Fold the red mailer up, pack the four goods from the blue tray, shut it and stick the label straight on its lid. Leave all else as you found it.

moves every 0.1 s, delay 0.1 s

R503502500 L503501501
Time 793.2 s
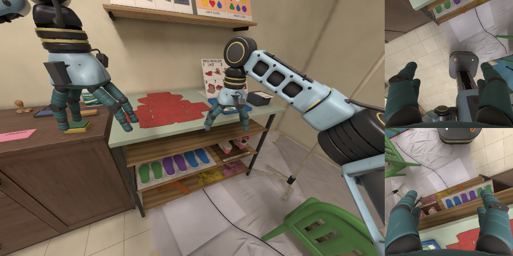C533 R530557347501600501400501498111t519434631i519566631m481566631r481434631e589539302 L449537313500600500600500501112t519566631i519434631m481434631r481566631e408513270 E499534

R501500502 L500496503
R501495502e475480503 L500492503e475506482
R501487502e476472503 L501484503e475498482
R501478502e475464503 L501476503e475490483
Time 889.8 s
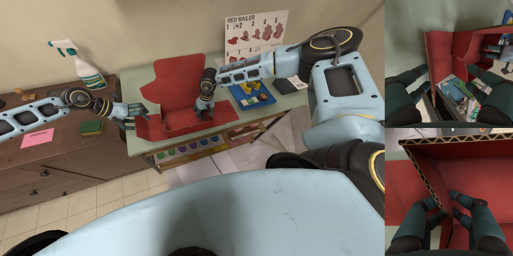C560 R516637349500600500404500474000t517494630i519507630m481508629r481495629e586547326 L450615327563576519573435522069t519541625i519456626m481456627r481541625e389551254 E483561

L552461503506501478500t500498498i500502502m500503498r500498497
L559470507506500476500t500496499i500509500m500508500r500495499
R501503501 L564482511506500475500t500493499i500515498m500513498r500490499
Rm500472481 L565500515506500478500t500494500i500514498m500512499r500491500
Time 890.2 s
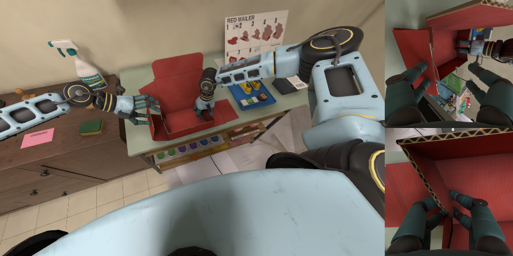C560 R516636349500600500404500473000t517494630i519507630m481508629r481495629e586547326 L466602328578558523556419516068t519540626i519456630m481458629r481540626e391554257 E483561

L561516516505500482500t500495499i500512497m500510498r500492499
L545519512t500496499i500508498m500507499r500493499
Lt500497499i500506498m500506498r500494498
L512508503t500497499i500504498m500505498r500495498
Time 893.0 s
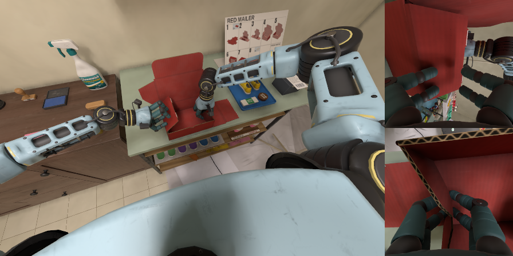C560 R516637349500600500404500473000t517494630i519507630m481508629r481495629e585547326 L475614327586539532537408513038t519529613i519474612m481475611r481528613e392568253 E483561

L500521499494500515500t500508510i500482515m500480515r500509511
L505515501494500515500t500506509i500488510m500487511r500509510
L508513502494500514500t500504506i500497505m500497505r500507508
L510512503494500514500t500502501i500503498m500504498r500503501
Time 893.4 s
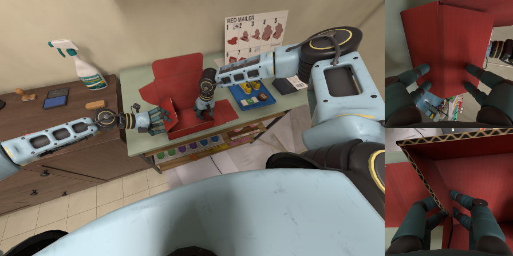C560 R516637349500600500404500473000t517494630i519507630m481508629r481495629e585547326 L473621326580552529549415518065t519539624i519457625m481456626r481539624e393562258 E483561

L511512503493500518500t500501500i500503500m500504500r500499500
L511512503492500521500t500495499i500510500m500511500r500489498
L510512503491500524500i500508501m500508501r500491499
L508513502491500524500t500495499i500507500r500493499
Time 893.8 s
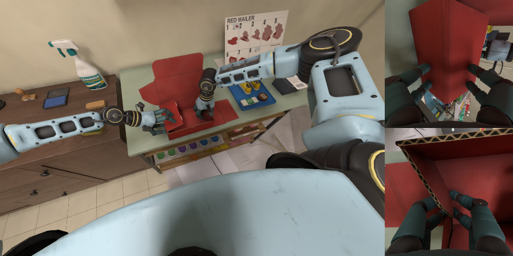C560 R516637349500600500404500473000t517494630i519507630m481508629r481495629e586547326 L475625327569568525563426524060t519538624i519462625m481462625r481538625e398552268 E483561

L508515502492500524500
L507517502492500524500
L505518501492500523500e516477512
L503517501492500522500r500499500
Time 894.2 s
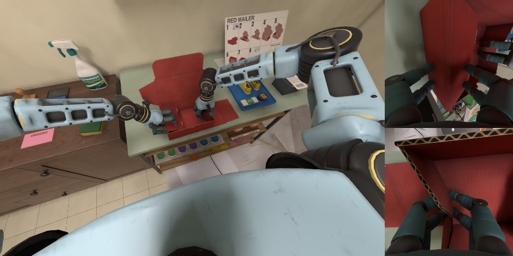C560 R516637349500600500404500473000t517494630i519507630m481508629r481495629e585547326 L476629327550585518579447529053t519535623i519466625m481465626r481534624e409542278 E483561

L501515500493500521500
L499513500494500519500i500501499m500501499r500499499e505491502
L498511499494500517500t500499499i500501499m500501499e501493499
L498511500494500517500t500500499r500498499e502495500
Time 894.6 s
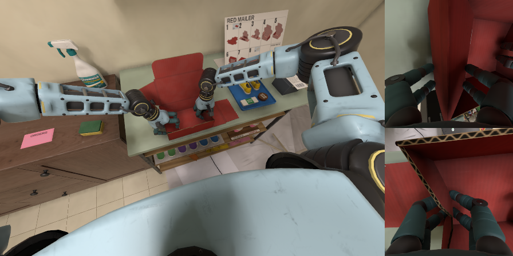C560 R516637349500600500404500473000t517494630i519507630m481508629r481495629e585547326 L475633327531594511589467533051t519535623i519467625m481467625r481534623e418539284 E483561

L500514500493500519500t500500499
L501515501493500520500i500500499m500501499r500498499
L502516501493500520500
Rt502522487i499468477m499471480r499529480 L500512501495500517500e504502502
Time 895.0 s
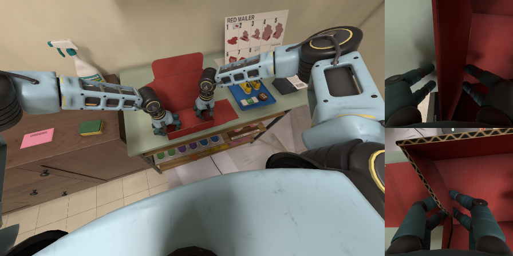C560 R516636349500600500404500473000t517494630i519507630m481508629r481495629e585547326 L475637326512599504593487534051t519535622i519468624m481468624r481533622e428539289 E483561

L498507501t500499499m500500499
L496502501499500506500i500501499m500501499r500498499
L495499500t500498499i500502499m500502499r500496499
L494497499t500498499i500504499m500503499r500495498
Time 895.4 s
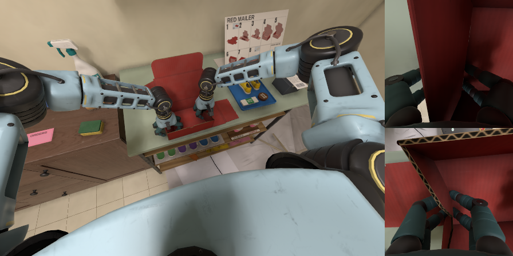C560 R516636349500600500404500473000t517494630i519507630m481508629r481495629e585547326 L474638326501600500594499535049t519534621i519468623m481469623r481533622e432540290 E483561

L494496499t500497499i500504499m500504499r500493498
L494496499t500497498i500505498m500504498r500493497
L495497500i500503498
Lr500495498
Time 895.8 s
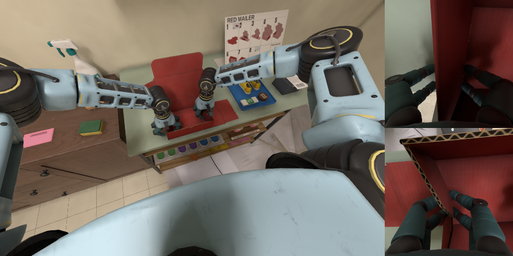C560 R515636349500600500404500473000t517495630i519507630m481508629r481495629e585547326 L472637325500600500594500535043t519532620i519473621m481472622r481531621e430539289 E483561

Lt500498498i500501498m500501498r500496497
L499501501
Li500500498m500500498
Lt500497499i500500498m500500498r500495498
Lt500497498i500501498m500501498r500495498
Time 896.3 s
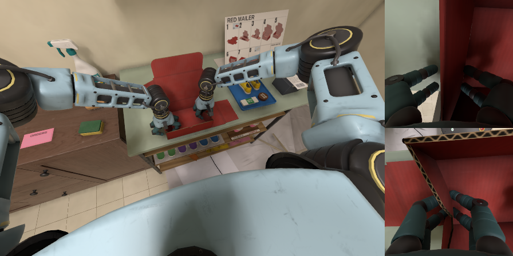C560 R515636349500600500404500474000t517495630i519507631m481508629r481495629e585547326 L472636325500600500594500535039t519530618i519475618m481474618r481529618e430538289 E483561

Li500501498m500501498r500495497
Lt500497498i500501498m500501498
Lt500497498i500501498m500501498r500495497
Lt500496498i500501498m500501498r500495497
Lt500496498i500501498m500501498r500495497
Lt500496498i500502498m500501498r500495497
Lt500496497m500502498r500495497
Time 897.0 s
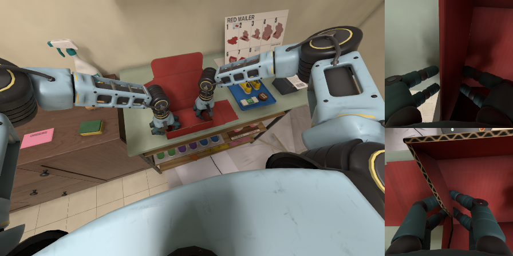C560 R515636349500600500404500474000t517495630i519508631m481508629r481495629e585547326 L472636325500600500594500535035t519528615i519477614m481476615r481526615e430538289 E483561

Li500501498r500495497
Rt503521488i499467477m499471480r499528481 Lt500496497i500501498m500501498r500495497
Li500502498m500501498r500495497
Lt500497497i500502498r500495496
Lt500496496i500503496m500504495r500494495
Lt500495495i500504495m500505494r500494494
Lt500495495i500503495r500494494
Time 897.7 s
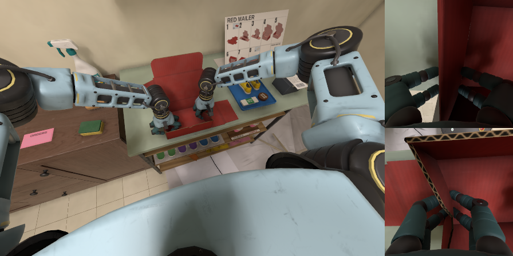C560 R515636349500600500404500474000t517495630i519508631m481508629r481495629e585547326 L472636325500600500594500535028t519524611i519480610m481480611r481523612e430538289 E483561

Lt500492496i500506496m500506496r500491495
Li500505497m500506495
Lt500493499i500506497m500507495r500493498
Lt500495499i500505496m500507494
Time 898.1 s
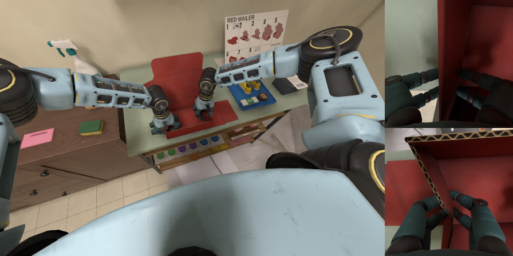C560 R515636349500600500404500473000t517495630i519508631m481508629r481495629e585547326 L472636325500600500594500534020t519520608i519484607m481483607r481519609e430538289 E483561

Li500506495m500507494r500494499
Lt500495498i500506494m500508493
Li500506494r500494498
Li500506495m500508494r500494498
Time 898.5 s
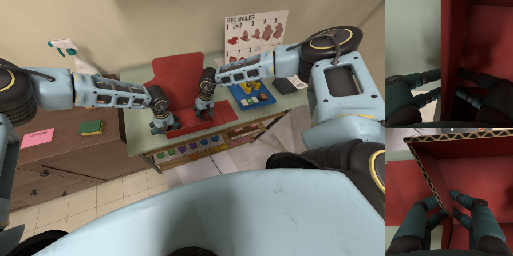C560 R515636349500600500404500474000t517495630i519508631m481508629r481495629e585547326 L472636325500600500594500534017t519519609i519486604m481485605r481518609e430538289 E483561

Li500506495m500508494
Lt500496499i500507495m500508494r500494498
Lt500495499i500507494m500508493
Li500507494m500508493r500493498
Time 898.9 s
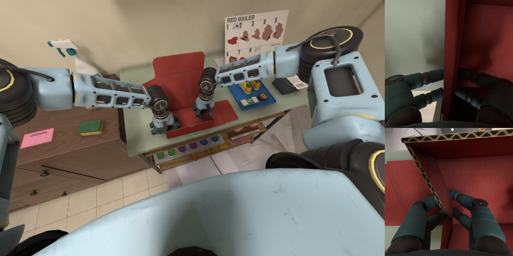C560 R516636349500600500404500474000t518495630i519508631m481508629r481495629e585547326 L471636325501600500594499535014t519518609i519488603m481487604r481517609e430538289 E483561

Li500507493
Lt500496498i500507492m500508492
Lt500496498i500507492m500508492r500494497
Li500508491m500508492r500493497
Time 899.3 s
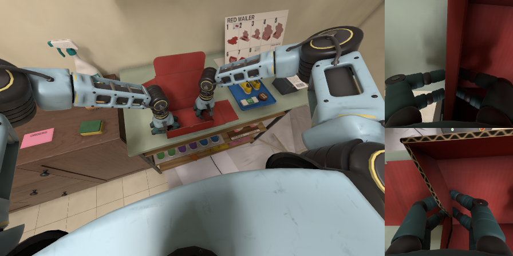C560 R516636349500600500404500474000t518495630i519508631m481508629r481495629e585547326 L471636325501600500594499535011t519517609i519490602m481488602r481515610e430538289 E483561

Lt500495498i500508490m500509491
hold
Li500508489m500509491r500492497
Li500508488m500509490
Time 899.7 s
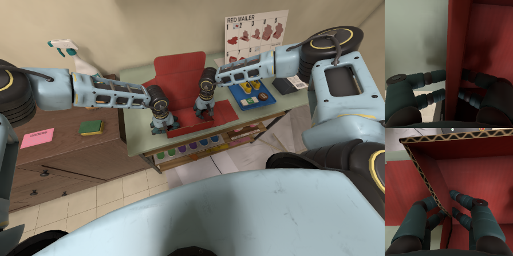C560 R516636349500600500404500474000t518495630i519508631m481508629r481495629e586547326 L471636325501600500594499535009t519516609i519491602m481489602r481515610e429538289 E483561

hold
hold
Li500508488
Li500508487
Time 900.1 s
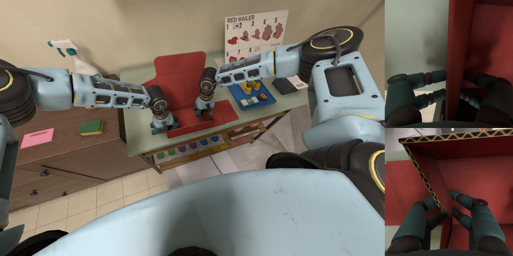C560 R516636349500600500404500473000t518495630i519508631m481508629r481495629e586547326 L471636325501600500594499535008t519516609i519491601m481490602r481514610e429538289 E483561

Lm500508489
hold
hold
L501507502499500503500t500497499i500506491m500507491r500495497
L501513503499500504500t500498499i500504493m500505492r500496497e481506494
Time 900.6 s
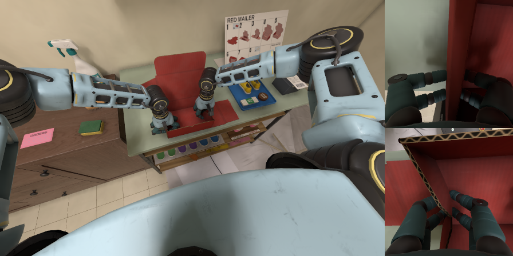C560 R516636349500600500404500474000t518495630i519508631m481508629r481495629e586547326 L471636325501600500594499535008t519516609i519492601m481490602r481514610e430538289 E483561

L500517503498500505500t500499499i500503495m500504494r500497498e482510495
L500518503i500502496m500503495r500498498e480510494
L500520502i500502496m500503496r500499499e480511494
L500523502i500502497
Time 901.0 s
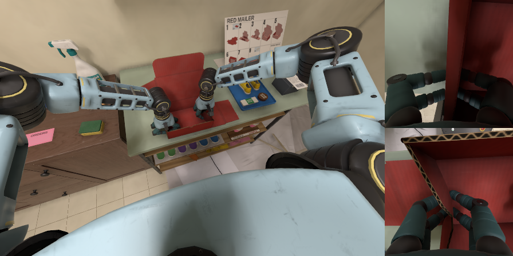C560 R516637349500600500404500474000t518495630i519508631m481508629r481495629e585547326 L471640326498600499594503535009t519516608i519491602m481489602r481514609e430543290 E483561

L500521502i500502497r500499500
L500520501t500497496i500498503m500499502r500495494
L500520501t500498497r500496495
L500518501t500497497i500500502m500502502r500495495
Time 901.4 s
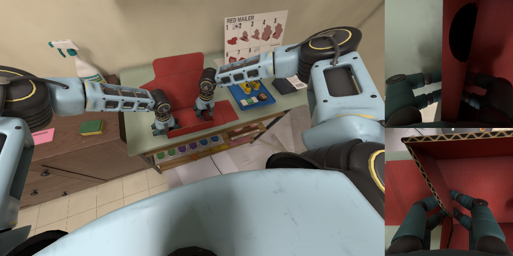C560 R516637350500600500404500474000t518495630i519508631m481508629r481495629e585547327 L471642326497600499594503535009t519514606i519489603m481488603r481512605e430545291 E483561

L499512501t500495499i500504501m500505501r500494498
L500507501500500500500m500505500r500495499
L500503501500500499500m500505499
L500500501500500498500i500503499
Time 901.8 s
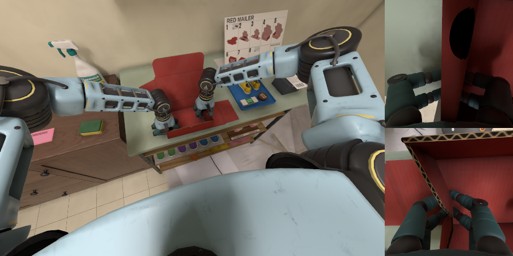C560 R516636349500600500404500474000t518495630i519508631m481508629r481495629e585547326 L471641326498600499594503535005t519511607i519490605m481488605r481510606e430544291 E483561

L500500501
Lr500496497
hold
hold
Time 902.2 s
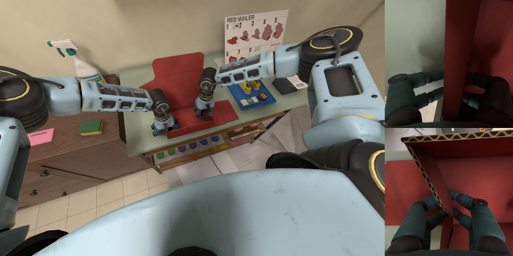C560 R516636349500600500404500473000t518495630i519508631m481508629r481495629e585547326 L471641325499600499594501535005t519511607i519490606m481489606r481510606e429544290 E483561

hold
hold
L499501503
hold
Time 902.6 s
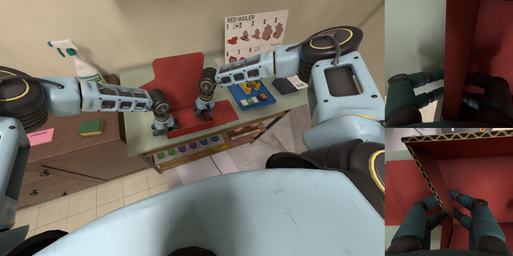C560 R516636349500600500404500473000t518495630i519508631m481508629r481495629e585547326 L471641325499600499594501535005t519511607i519490606m481489606r481510606e429544290 E483561

hold
Lm500505497
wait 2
R497503499t501520488i500468478r500528481 L495502500t500495496i500507495m500509494r500492494
R491503497t501519489i500469479m500472481r500527482 L489502498t500494495i500509493m500510492r500491492
R481502494 L480502495e458494481
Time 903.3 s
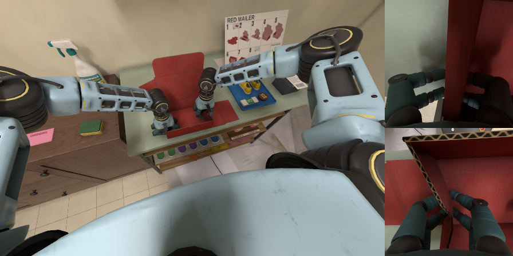C560 R515636349500600500404500474000t518495630i519508631m481508629r481495629e584547326 L470641325499600499594501535004t519511607i519491606m481489606r481509606e428544289 E483561

R475502492i500469480m500473482r500526484 L474501493r500491493e450497476
R474502492 L474501493500500500500
R479502493t501518490i500470480 L478501494
R487502495 L486501496
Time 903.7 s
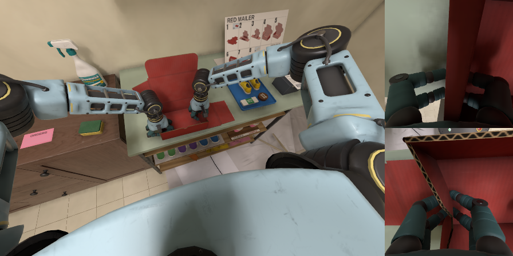C560 R508636346500600500404500474000t517495630i519508631m481508629r481495629e579547328 L463641323499600499594501535004t519511606i519491605m481489606r481509606e421544286 E483561

Rm500474483
hold
hold
hold
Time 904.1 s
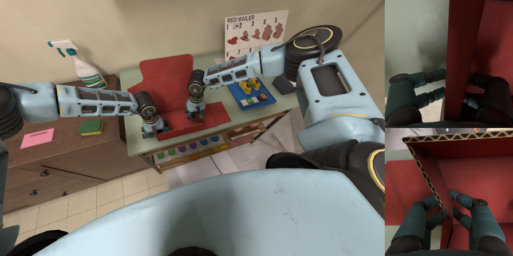C560 R505636345500600500404500474000t517495630i519508631m481508629r481495629e577547328 L460641322499600499594501534004t519511606i519491605m481489606r481509606e419544285 E483561

Lt500497498i500504497m500505496r500495496
Lt500500501i500499500m500501500r500501500
Lt500502500i500498500m500498500r500502500
Lt500504500i500496500m500496500r500504500
Lt500511500i500488501m500489501r500512501
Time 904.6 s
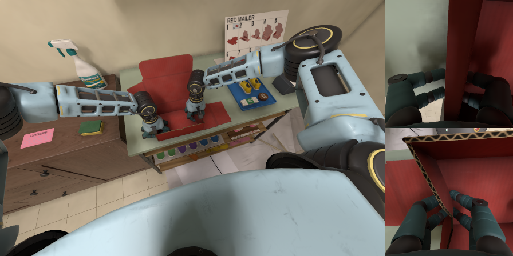C560 R505636345500600500404500474000t517495630i519508631m481508629r481495629e577547328 L460641322499600499594501534009t519513607i519489606m481487606r481512606e419544285 E483561

Lt500514502i500485503m500486503r500516502
Lt500514503i500488503m500490503r500516503
Lt500506502i500494502r500511502
Lt500503501i500498501r500502501
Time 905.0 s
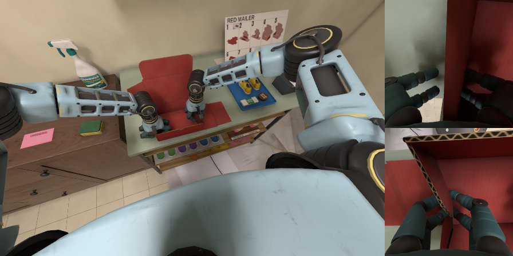C560 R505636345500600500404500474000t517495630i519508631m481508629r481495629e577547328 L460641322500600500594501535034t519525610i519475609m481475609r481525609e419544285 E483561

Lt500503501
L500497503r500500501
L499489505
L498480507
L497474507
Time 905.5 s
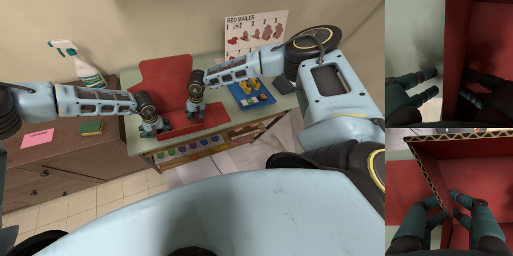C560 R505636345500600500404500474000t517495630i519508631m481508629r481495629e577547328 L460639323500600500594500535035t519527611i519475609m481475609r481525610e418542285 E483561

L497476506
L498484505t500501499
R502503501
hold
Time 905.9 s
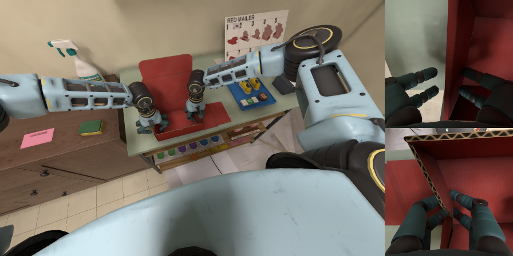C560 R505636345500600500404500474000t517495630i519508631m481508629r481495629e577547328 L459632324500600500594501534035t519526611i519475609m481475609r481525610e417539284 E483561

Lt500501499
hold
hold
L502510501500503500500
L504519502501505500500
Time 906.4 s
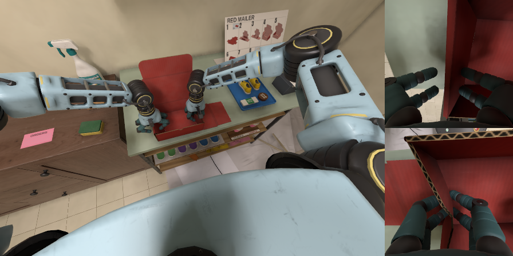C560 R505636345500600500404500474000t517495630i519508631m481508629r481495629e577547328 L459632325500600500594501534034t519525610i519475609m481475609r481525610e417539284 E483561

L505524502
L505523502500503500500t500501500
L505516502t500498499i500503499m500503499r500497499
L504509502t500497499i500505498m500505498r500495498
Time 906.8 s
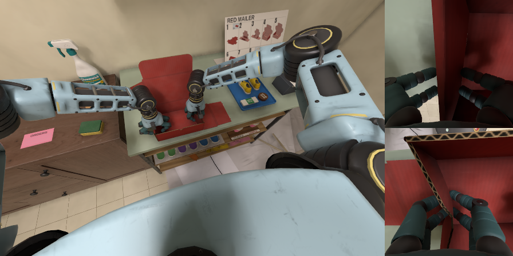C560 R505636345500600500404500474000t517495630i519508631m481508629r481495629e577547328 L460638325500600500595500530033t519525609i519475609m481475609r481525610e419543285 E483561

L501502502i500505498m500505498
L498498501t500496498i500506497m500506497r500495497
L496496500t500496498i500505498m500505498r500495497
L495495499t500495498i500505498m500505498r500495497
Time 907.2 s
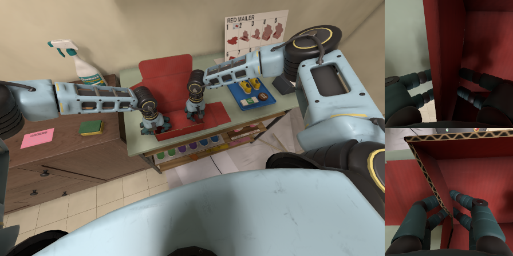C560 R505636345500600500404500474000t517495630i519508631m481508629r481495629e577547328 L460638325500600500595500530023t519521607i519482606m481482607r481520608e419543285 E483561

L495496499t500496499i500505499m500505499r500495498
Lt500496499i500505499m500505499r500495498
Lt500495499i500505499m500505499r500494498
Lt500495499i500505499m500505499r500494498
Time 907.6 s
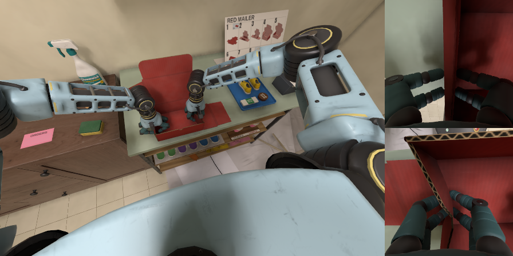C560 R505636345500600500404500474000t517495630i519508631m481508629r481495629e577547328 L459637324500600500595500530013t519517607i519487605m481487605r481516606e418542284 E483561

Lt500495498i500505498m500505498r500493497
Lt500495498i500505498m500505498r500493497
Lt500495498i500506498m500506498r500493497
L500501501t500494498i500506498m500506498r500493497
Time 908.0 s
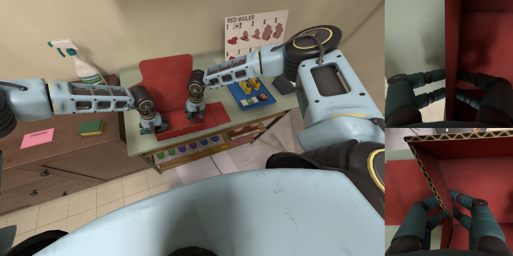C560 R505636345500600500404500474000t517495630i519508631m481508629r481495629e577547328 L459637324500600500595500530006t519513606i519491604m481490605r481513606e418542284 E483561

Lm500506497r500493497
Lt500495497i500506496m500506496r500493496
Li500507496m500506496r500492496
Lt500495496i500507495m500507495r500492495
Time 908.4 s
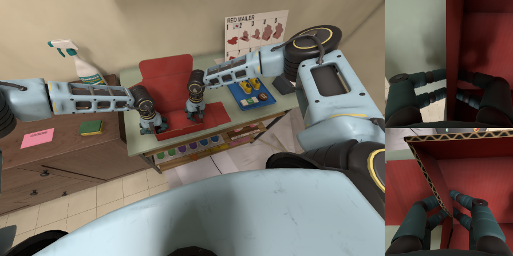C560 R505636345500600500404500474000t517495630i519508631m481508629r481495629e577547328 L459637324500600500595500530004t519512607i519492605m481491605r481511607e418542284 E483561

Lt500494496
L500502502i500508494m500508494r500491494
L500507503500500501500
L499512504500500502500t500495496i500507495m500507495r500493495
L500516503500500503500t500496497i500506496m500506496r500494496
L499520503499500504500t500497498i500505497m500505497r500495497
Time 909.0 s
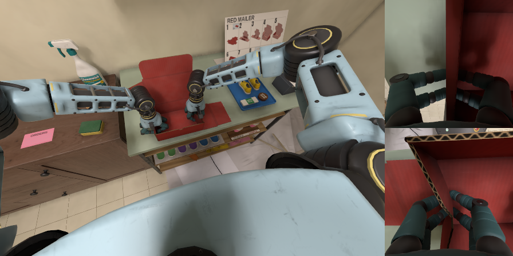C560 R505637346500600500404500474000t517495630i519508631m481508629r481495630e577548329 L458637325499600500595501530003t519511606i519492604m481492604r481511606e418543285 E483561

L499524503i500504499m500504499r500495497
L499528503i500503500m500503500
L499526502t500497499i500503501m500503501
L499522501r500496499
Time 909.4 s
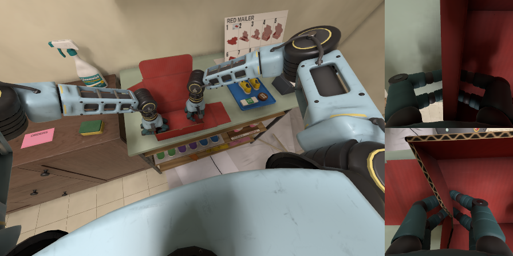C560 R505637346500600500404500474000t517495630i519508631m481508629r481495630e577548329 L458641326497600500595503530004t519511606i519491604m481491604r481511604e420545287 E483561

L499520501
hold
hold
hold
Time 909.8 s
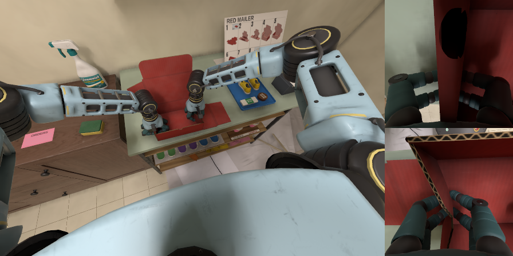C560 R505637346500600500404500474000t517495630i519508631m481508629r481495630e576548329 L458642326497600500595503530003t519511605i519491604m481491605r481510604e420546287 E483561

Rt502517491r500526483 Lt500497499i500506498m500506498r500495499
Lt500493496i500510494m500510494r500490495
Li500511493m500511493r500490494
Lr500490494
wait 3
L499512501499500500500t500495497i500509495m500509495r500492496
L499506501500500499500t500496498i500507496m500507496r500493497
L500502501500500498500i500506497m500506497r500494498
L500499501500500497500t500497499i500504498m500505498r500496499
Lt500499499i500502499m500502499r500498499
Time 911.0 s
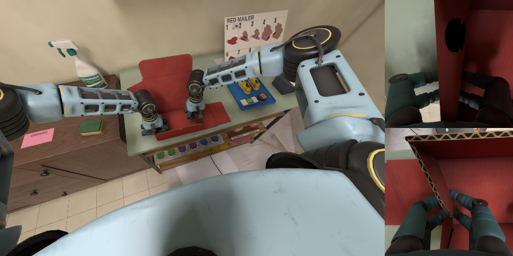C560 R505636346500600500404500474000t517495630i519508631m481508629r481495629e577547329 L458642325498600500595502530004t519511606i519491605m481490605r481511605e419545286 E483561

Lt500501499i500499499m500499499r500501499
Lt500503499i500497499m500497499r500503499
Lt500504499i500495499m500495499r500504499
Lt500512502i500486502m500486502r500512503
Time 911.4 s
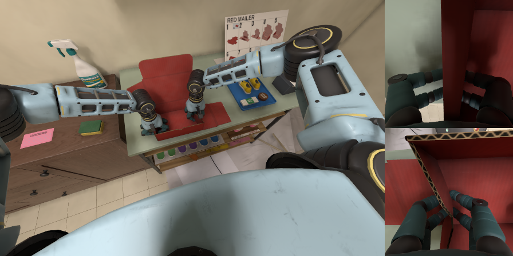C560 R505636345500600500404500474000t517495630i519508631m481508629r481495629e577547328 L458641325500600500595500530009t519514606i519489605m481488606r481513605e418545285 E483561

Lt500512503i500487504m500488504r500514505
Lt500508503r500510504
Lm500495502r500504502
hold
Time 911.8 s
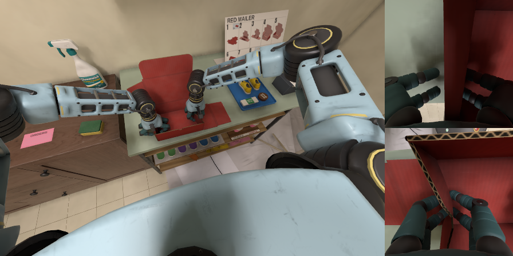C560 R505636345500600500404500474000t517495630i519508631m481508629r481495629e577547328 L458641325500600500595500530033t519525609i519476608m481477609r481525609e418545285 E483561

L501500501i500499501
L501492500e479487486
L501483500e476482483
L501476499
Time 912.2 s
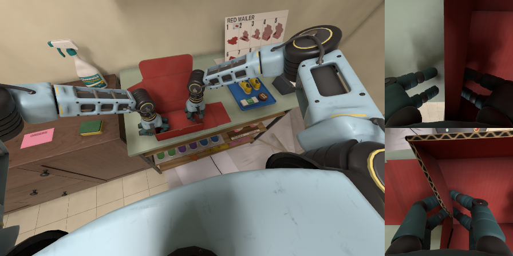C560 R505636345500600500404500474000t517495630i519508631m481508629r481495629e577547328 L458639325500600500595500530034t519525610i519475609m481475609r481525609e418543285 E483561

L501474499
L501480499
hold
L501496501
